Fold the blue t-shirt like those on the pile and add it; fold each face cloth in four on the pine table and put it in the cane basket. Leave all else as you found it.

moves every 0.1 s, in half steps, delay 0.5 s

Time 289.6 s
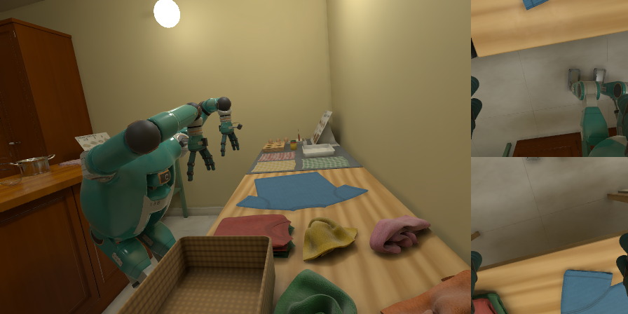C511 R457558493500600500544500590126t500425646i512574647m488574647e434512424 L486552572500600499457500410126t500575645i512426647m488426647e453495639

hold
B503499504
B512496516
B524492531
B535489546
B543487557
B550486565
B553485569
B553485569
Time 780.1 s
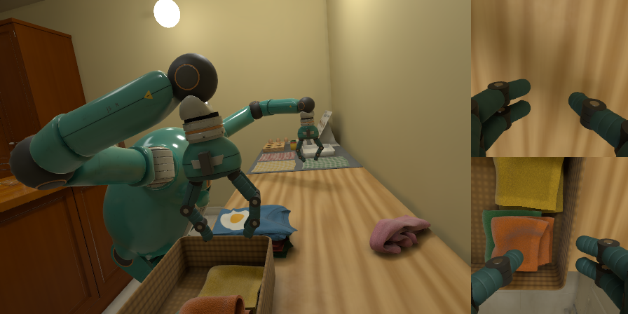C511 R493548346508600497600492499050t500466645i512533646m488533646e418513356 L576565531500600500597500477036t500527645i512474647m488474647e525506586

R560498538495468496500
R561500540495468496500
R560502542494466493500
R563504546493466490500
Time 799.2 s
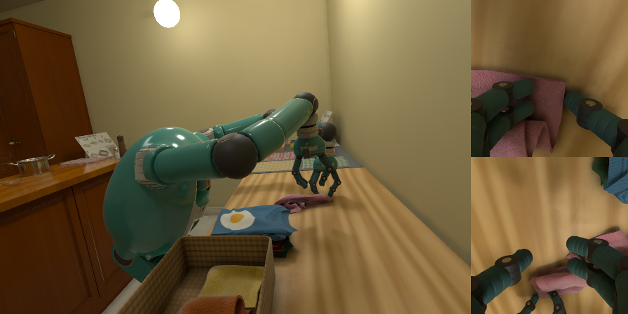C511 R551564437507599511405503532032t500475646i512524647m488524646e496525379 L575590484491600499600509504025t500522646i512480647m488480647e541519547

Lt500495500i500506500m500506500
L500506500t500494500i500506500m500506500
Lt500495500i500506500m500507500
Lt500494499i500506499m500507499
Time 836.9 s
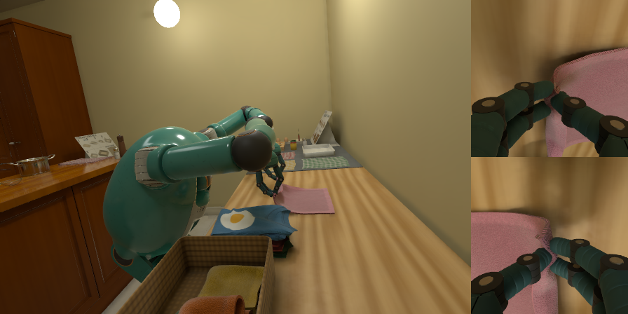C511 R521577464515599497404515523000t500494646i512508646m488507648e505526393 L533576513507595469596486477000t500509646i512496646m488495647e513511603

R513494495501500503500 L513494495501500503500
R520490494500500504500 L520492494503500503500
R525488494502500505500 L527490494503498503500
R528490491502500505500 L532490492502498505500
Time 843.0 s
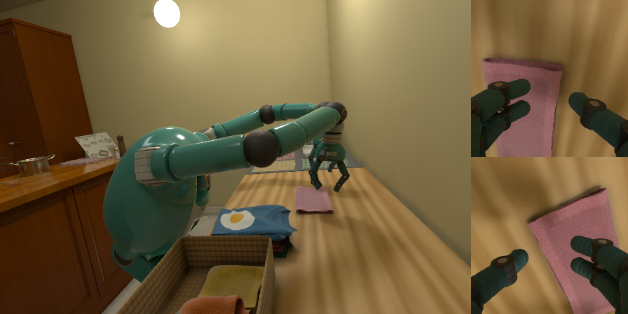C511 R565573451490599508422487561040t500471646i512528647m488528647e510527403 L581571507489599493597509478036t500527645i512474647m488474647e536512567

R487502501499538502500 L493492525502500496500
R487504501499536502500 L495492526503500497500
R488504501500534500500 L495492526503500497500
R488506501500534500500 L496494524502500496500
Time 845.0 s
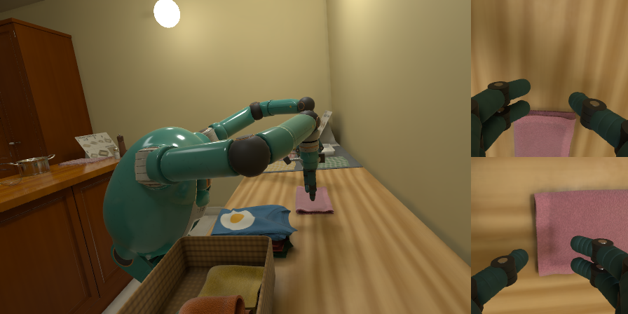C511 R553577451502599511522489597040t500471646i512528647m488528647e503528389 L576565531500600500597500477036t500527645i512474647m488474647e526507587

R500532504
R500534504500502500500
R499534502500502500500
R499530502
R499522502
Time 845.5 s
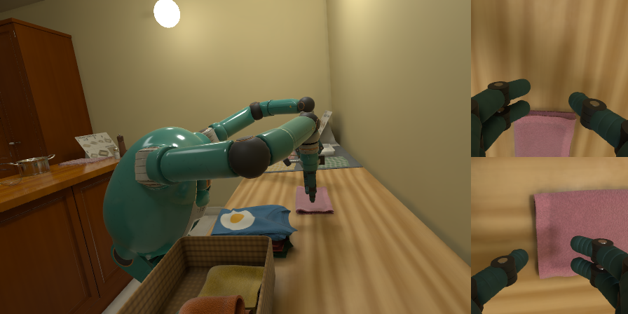C511 R553580451502599511522489597040t500471646i512528647m488528647e503530389 L576565531500600500597500477036t500527645i512474647m488474647e526507587

R499512502500502500500
R500504500
hold
hold
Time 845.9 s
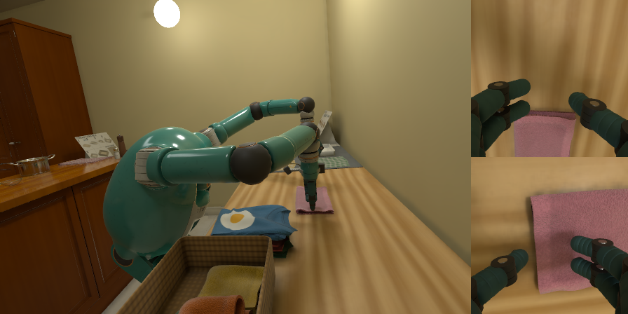C511 R552588452502599510523490597040t500471646i512528647m488528647e504533389 L576565531500600500597500477036t500527645i512474647m488474647e526507587

R500502500
R500504500
R500506500
R500506500
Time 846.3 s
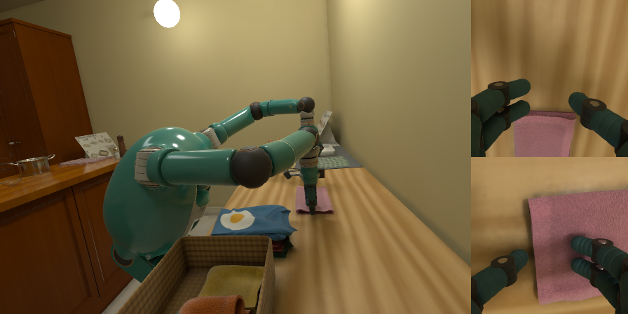C511 R552590452503599510524490597040t500471646i512528647m488528647e504534389 L576565531500600500597500477036t500527645i512474647m488474647e526507587

R500506500
R500506500
R502506501
R501506503
hold
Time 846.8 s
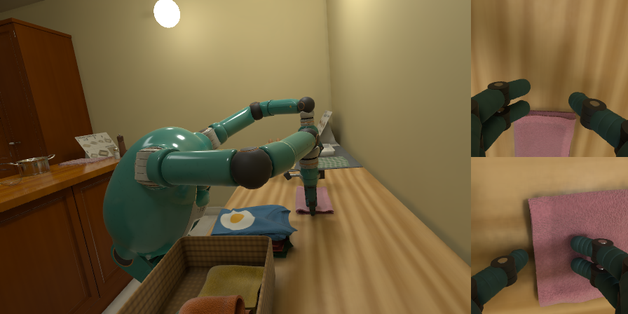C511 R552591452503599510524490597040t500471646i512528647m488528647e504535389 L576565531500600500597500477036t500527645i512474647m488474647e526507587

R500506500
hold
hold
Rt500505500i500495500m500495500
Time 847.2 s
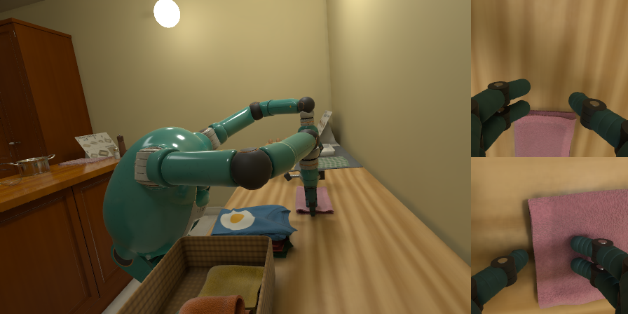C511 R552591453503599510524490597040t500471646i512528647m488528646e504535389 L575565531500600500597500477036t500527645i512474647m488474647e526507587

hold
Rt500505500i500495500
R500506500t500505500i500495500m500495500
Rt500505500i500495500m500495500
Rt500505500i500495500m500495500
Rt500505500i500495500m500495500
Rt500505500i500495500m500495500
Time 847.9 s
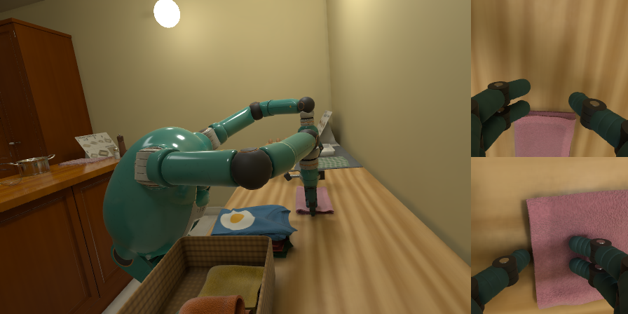C511 R552591453503599510524490597033t500474646i512525647m488525646e504535389 L576565531500600500597500477036t500527645i512474647m488474647e526507587

R499508497t500505500i500494500m500495500
Rt500506500i500494500m500494500
Rt500506500i500494500
Rt500506499i500499499m500494499
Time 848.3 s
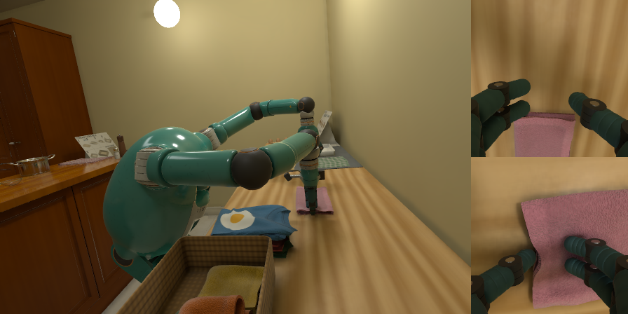C511 R552592453503599510524489596025t500479646i512521647m488521647e504535389 L576565531500600500597500477036t500527645i512474647m488474647e526507587

R497506497t500506499m500494499
Rt500506499m500494499
R499508497t500505500m500497500
Rt500505500m500499500
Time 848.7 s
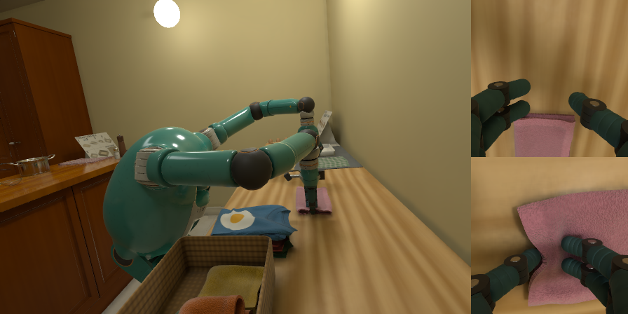C511 R553591453503599511524489596015t500485646i512518647m488517647e504535389 L576565531500600500597500477036t500527645i512474647m488474647e526507587

R499506497t500505500
Rt500506499
Rt500507499i500500501
Rt500505497i500497499m500495498
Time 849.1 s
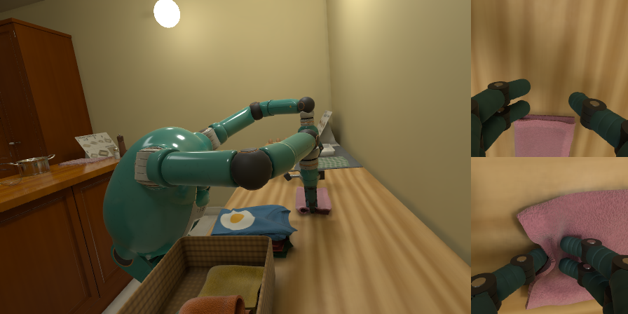C511 R552591453503599511524489596010t500490646i512518646m488516647e504535389 L576565531500600500597500477036t500527645i512474647m488474647e526507587

Rt500511494i500491497m500490496
Rt500516491i500486496m500485495
Ri500487496m500485495
Rt500516492m500485495
R499508497
hold
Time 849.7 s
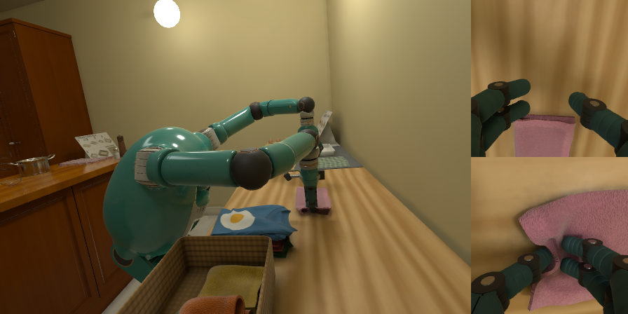C511 R552591453503599511524489596006t500494646i512519647m488517647e504535389 L576565531500600500597500477036t500527645i512474647m488474647e526507587

R499506497
hold
hold
hold
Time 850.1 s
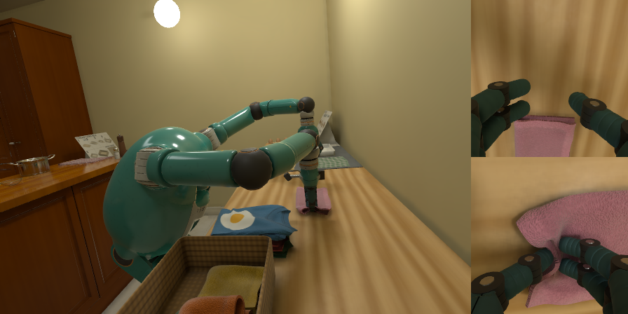C511 R552592453503599511524489596003t500496645i512517646m488515646e504535389 L576565531500600500597500477036t500527645i512474647m488474647e526507587

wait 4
R499508497
hold
hold
hold
R500494500
R500486500
R500480504
R501472507499502502500
R504468511
R505468513497500501500
R503468517
R505464522
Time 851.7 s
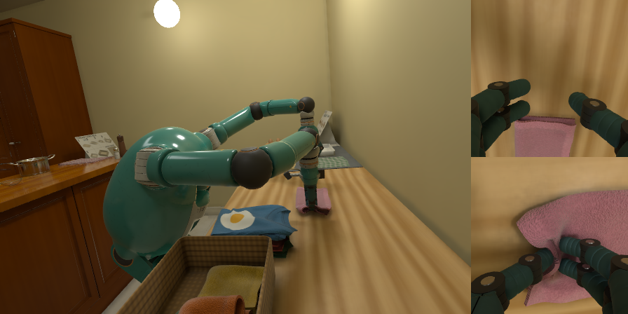C511 R552590453503599510524490596003t500496645i512517646m488515646e504534390 L576565531499600500597501477036t500527645i512474647m488474647e526507587

R506466527
R508468532497500501500
R509470535
R510472537496500500500
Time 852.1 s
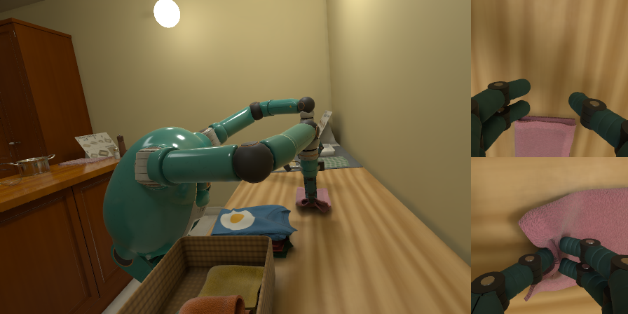C511 R553582456502600509525491596003t500496645i512517646m488514646e506531393 L576565531500600500597500477036t500527645i512474647m488474647e526507587

R510478542496500500500
R511480544496500500500
R513488545496500500500e514480552
R511496544496500500500
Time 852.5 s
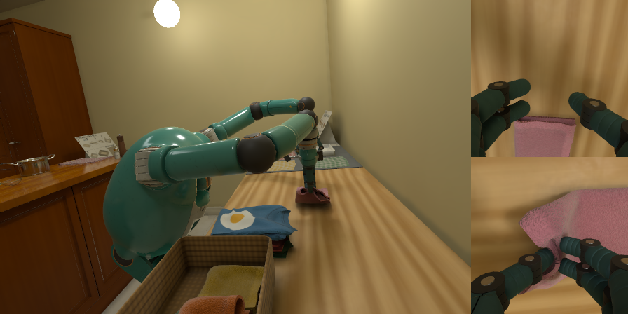C511 R555575462501600508525492597003t500496645i512517646m488514646e509527400 L576565531500600500597500477036t500527645i512474647m488474647e526507587

R511506544495500502500
R512514542495500502500
R511518538496500500500
R509520535496500500500
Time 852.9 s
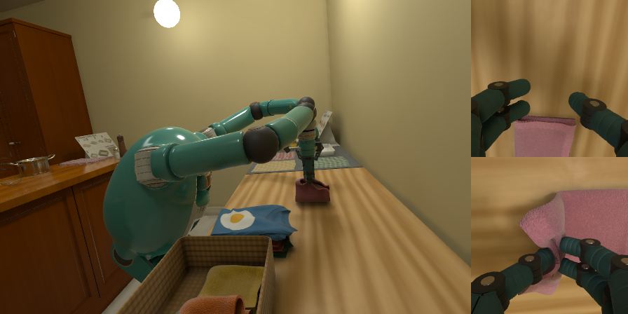C511 R557570471501600505525495597003t500496645i512517646m488514646e512523411 L576565531499600500597501477036t500527645i512474647m488474647e526507587

R508522532496500500500
R507522527496500500500
R505522522
R504522520497500501500
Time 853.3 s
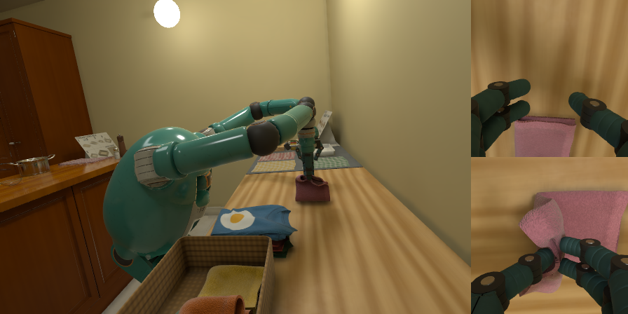C511 R560572480500600501525500597003t500496645i512517646m488514646e515523423 L576565531499600500597501477036t500527645i512474647m488474647e526507587

R503522517
R503518512498500499500
R504512506
R501504503
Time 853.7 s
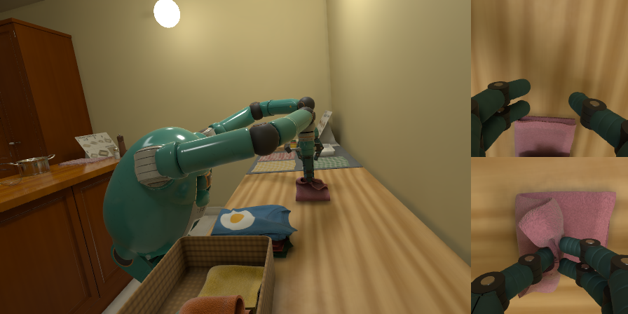C511 R561577487499600497525503597003t500495645i512517646m488514646e515525431 L576565531500600500597500477036t500527645i512474647m488474647e526507587

hold
hold
R502506505499500502500
R504512511
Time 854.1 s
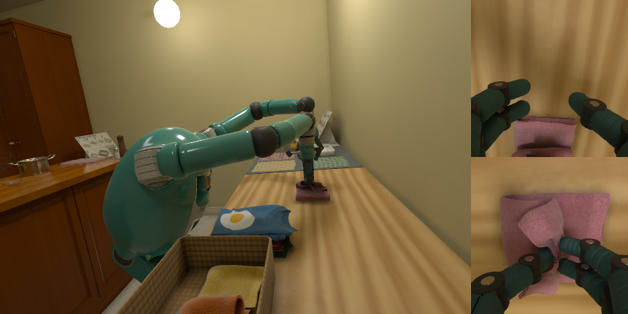C511 R562581490499600496525504597003t500495645i512517646m488514646e516527435 L576565531500600500597500477036t500527645i512474647m488474647e526507587

R503518512
R502518514498500499500
R504518515
R504514511
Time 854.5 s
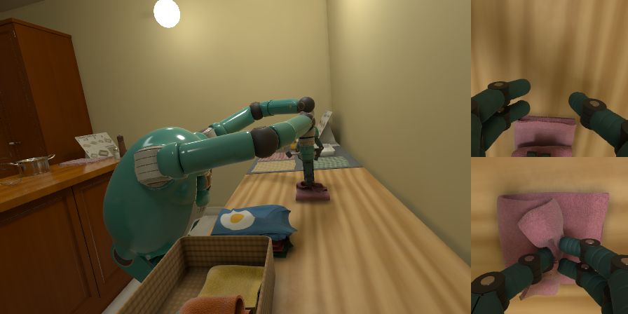C511 R562582490499600496525504597003t500495645i512517646m488514646e516528436 L576565531500600500597500477036t500527645i512474647m488474647e526507587

R502508505
hold
hold
R501500503t500515491
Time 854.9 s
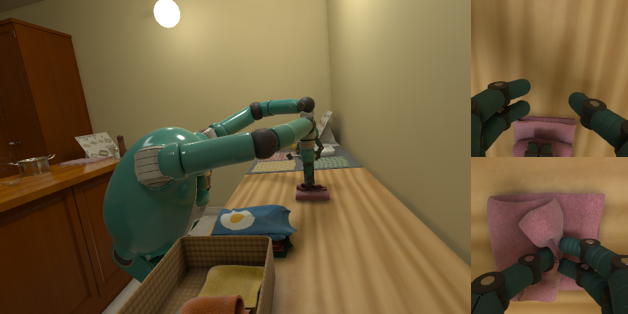C511 R563585493498600495525505597003t500495645i512517646m488514646e515530440 L576565531500600500597500477036t500527645i512474647m488474647e526507587

R500502504t500506495i500494497m500494497
R501502507t500489499i500504499m500505499
R502500510t500478500i500511500m500513500
R502500510t500476501i500512501m500515501
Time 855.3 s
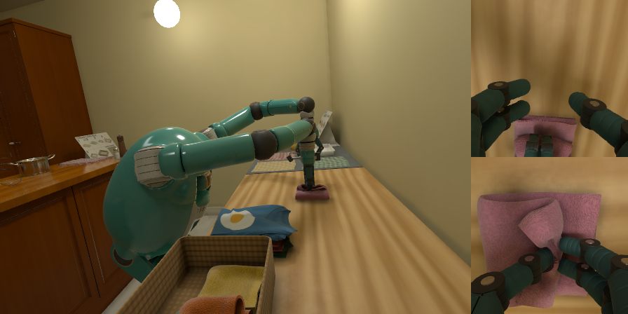C511 R563587494498600495525505597003t500495645i512517646m488514646e515530441 L576565531500600500597500477036t500527645i512474647m488474647e526507587

R502500510t500479500
R504500511t500492500i500504501
R503500512t500499500m500502500
R502500514t500501500i500499500m500499500
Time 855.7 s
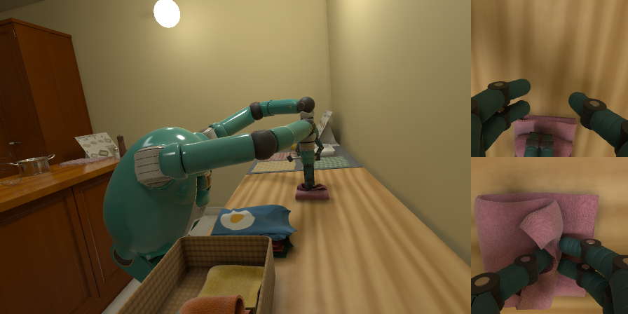C511 R564587496498600495525505597023t500481645i512522646m488520646e515530443 L576565531500600500597500477036t500527645i512474647m488474647e526507587

R504500515t500507499i500494499m500494499
R504500515t500512497i500490498m500489498
R504500515t500512497i500490498m500490498
R505500518t500507499i500494499
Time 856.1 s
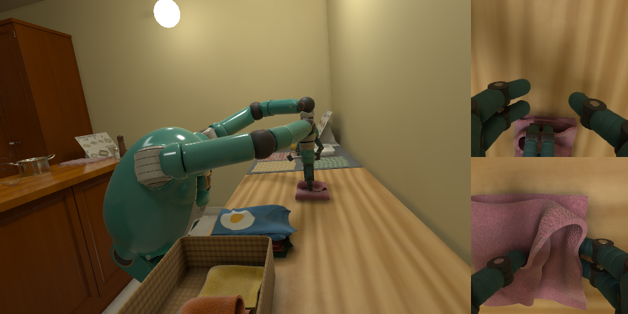C511 R564587498498600495525505597042t500469645i512528647m488528646e515530447 L576565531500600500597500477036t500527645i512474647m488474647e526507587

R505500518t500492503i500508502m500508502
R503500512t500490503m500510502
hold
hold
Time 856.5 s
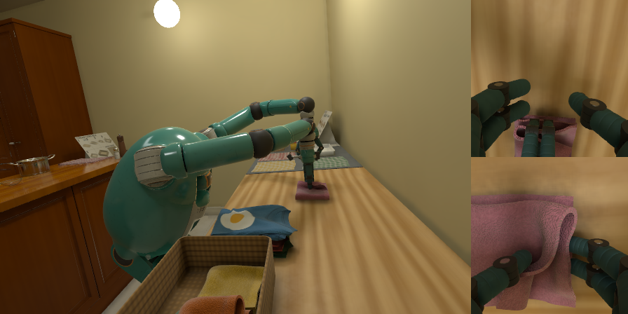C511 R565587502498600495525505597024t500479643i512520645m488520645e513530452 L576565531500600500597500477036t500527645i512474647m488474647e526507587

Ri500501500
hold
R500494500t500494500i500506500m500506500
R499482502
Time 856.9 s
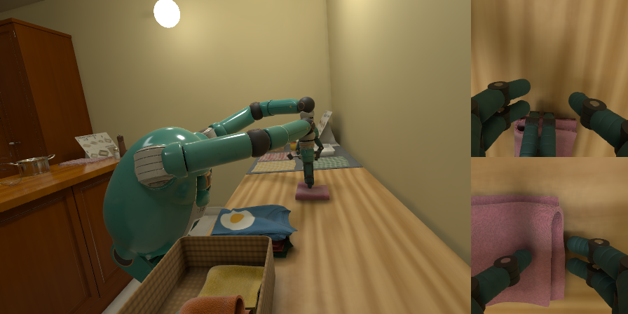C511 R566587504498600495525506597037t500472645i512527647m488526647e512530457 L576565531500600500597500477036t500527645i512474647m488474647e526507587

R501472503
R501470503m500503500
R499470497503500499500
R496476489505502498500t500499500e510480463
R494480473510504498500
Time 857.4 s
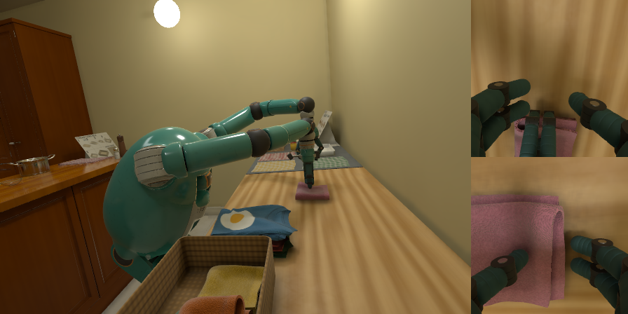C511 R566586504498600495525505597044t500469646i512530647m488530647e512529457 L576565531499600500597500477036t500527645i512474647m488474647e526507587

R493482457512504499500
R491488448512504499500
R490492449512504497500
R489498451511504496500
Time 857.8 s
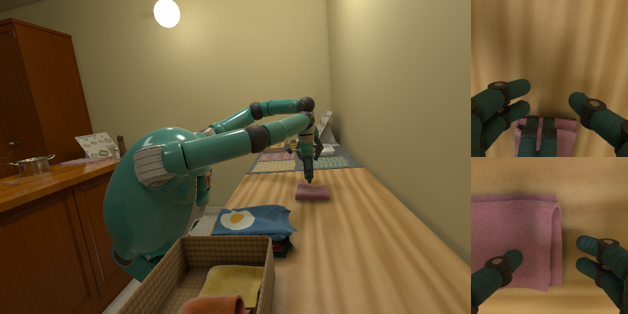C511 R566579504499600496525504597051t500466645i512533647m488534647e513526454 L576565531499600500597500477036t500527645i512474647m488474647e526507587

R490500454510504498500
R495502458507502499500
R495506463507502499500
R495508467507502499500
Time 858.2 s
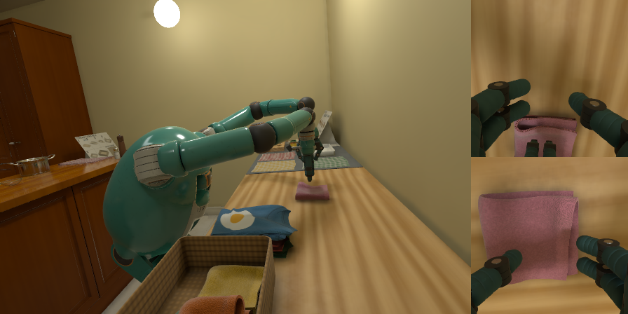C511 R564576495501600504528496596051t500465645i512533647m488534647e515525433 L576565531500600500597500477036t500527645i512474647m488474647e526507587

R496508470504502500500e493502462
R498506479503502499500
R500502491
hold
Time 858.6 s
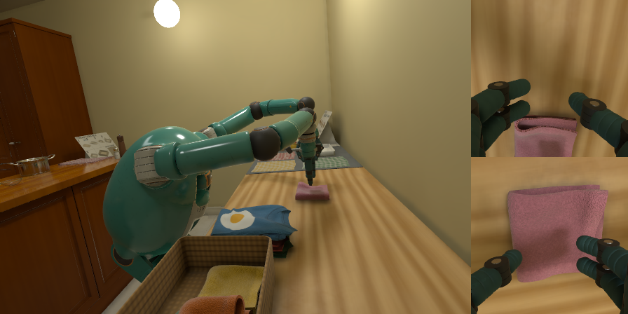C511 R562576484504599512531487594051t500465645i512533647m488534647e515528419 L576565531500600500597500477036t500527645i512474647m488474647e526507587

hold
R502514501
R502528501
R502538501502500501500
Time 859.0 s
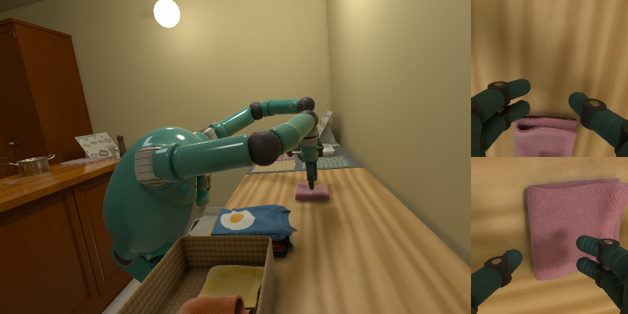C511 R562578480505599514532485594051t500465645i512533647m488534647e513528413 L576565531499600500597501477036t500527645i512474647m488474647e526507587

R501538503
R502536501
R502530501
R502518501
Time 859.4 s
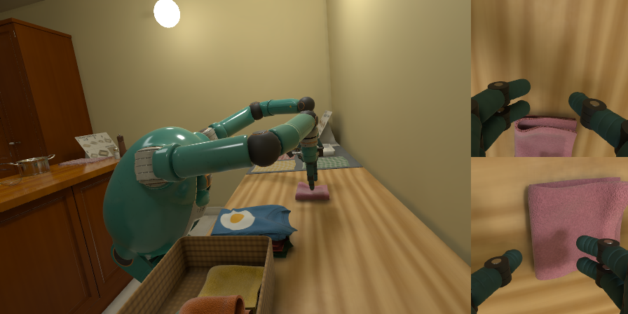C511 R562581480505599514532485594051t500465645i512533647m488534647e514530413 L576565531500600500597500477036t500527645i512474647m488474647e526507587

hold
hold
R500500500
hold
